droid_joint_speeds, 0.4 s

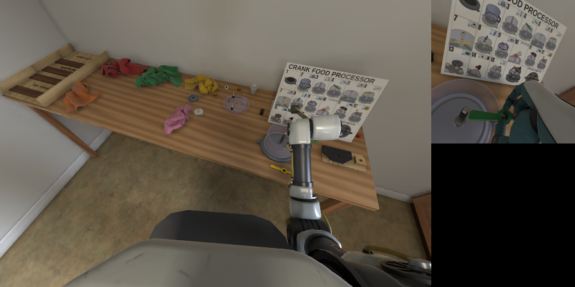R joints 14 10 105 -9 -87 44, 496 -331 128, 9 11 -99, 74 -68 0, 11, tips 18 28 106, 18 65 108, 6 44 64, -10 42 58, -22 41 53. Torso joints 456. Base. Head 4 56. Camera 63 1 687, 56 4 -83, 7 -100 0

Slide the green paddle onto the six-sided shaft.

[0.22, -0.41, -0.31, -0.40, 0.11, -0.04, 1.00, 0.000, 0.000, 0.000, 0.000, 0.000, 0.000, 0.000, 0.000, 0.000, 0.000, 0.000, 0.000, 0.000, 0.000, 0.000, 0.000, 0.000, 0.000, 0.000, 0.00, 0.00]
